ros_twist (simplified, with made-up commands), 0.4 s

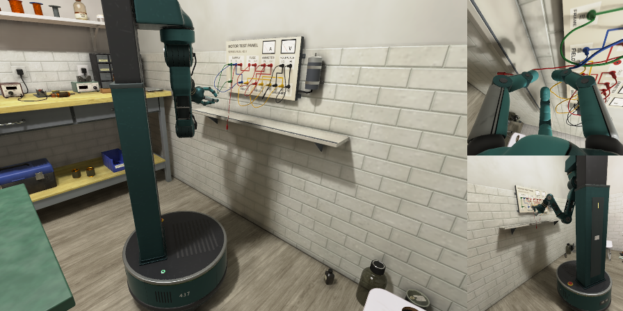R 309 345 920, 93 25 -28, 38 -56 74, 28, tips 0 -22 153, 19 11 153, -20 11 152. Base. Camera -40 -1054 1133, 30 88 -37, 95 -32 1

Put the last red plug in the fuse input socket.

twist: {linear: {x: 0.051, y: -0.049, z: -0.216}, angular: {x: -1.08, y: -0.20, z: 0.93}}
gripper: {position: 0.028}
thumb: {thumb_x: 0.000, thumb_y: 0.000, thumb_z: 0.000}
index: {index_x: 0.000, index_y: 0.000, index_z: 0.000}
middle: {middle_x: 0.000, middle_y: 0.000, middle_z: 0.000}
cmd_vel: {linear: {x: 0.000, y: 0.000}, angular: {z: 0.000}}
